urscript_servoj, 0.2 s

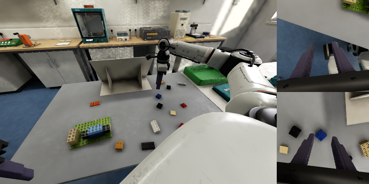R joints 90 74 -85 89 -90 95 -30, 448 -479 113, 0 1 -100, 70 -71 0, 45. L joints 120 49 -111 124 -72 82 -110, 361 189 152, 0 -1 -100, 0 -100 1, 45. Torso joints 299. Base. Head -39 41. Camera 135 -53 496, 59 -47 -66, -63 -78 0
servoj([1.5699, 1.2980, -1.4820, 1.5450, -1.5653, 1.6546, -0.5323]) # right
rq_move(166) # right
servoj([2.1017, 0.8577, -1.9335, 2.1632, -1.2569, 1.4235, -1.9218]) # left
rq_move(166) # left
set_torso([0.299])
set_base([0.000, 0.000, 0.0000])
set_head([-0.6787, 0.7197])

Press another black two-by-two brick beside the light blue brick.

servoj([1.5608, 1.3111, -1.4677, 1.3720, -1.5956, 1.6585, -0.6593]) # right
servoj([2.1019, 0.8568, -1.9336, 2.1632, -1.2567, 1.4239, -1.9211]) # left
set_base([0.000, 0.000, 0.0003])
